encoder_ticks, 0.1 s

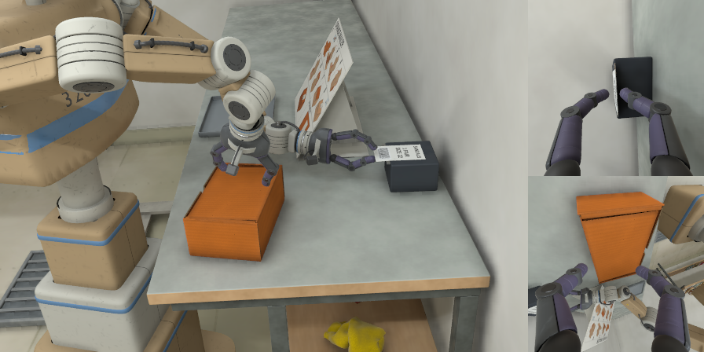R joints 108 9 -122 69 -45 51 -10, 426 -56 182, -28 43 -86, -95 0 31, 72, tips 0 -51 146, 0 38 146. L joints 52 23 -108 52 48 -25 82, 647 246 77, 99 -10 -8, -8 0 -100, 16, tips 0 14 146, 0 -18 147. Torso joints 517. Base. Camera 761 -977 726, -26 83 -49, 96 25 -8
3275,2146,656,2834,1540,2631,1934,72,0,-51,146,0,38,146,2637,2314,819,2642,2591,1764,2976,16,0,14,146,0,-18,147,517,0,0,2048

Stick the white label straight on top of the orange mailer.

3275,2146,657,2835,1540,2631,1934,68,0,-51,146,0,33,146,2634,2292,828,2589,2580,1788,2995,6,0,8,146,0,-13,147,517,0,0,2048
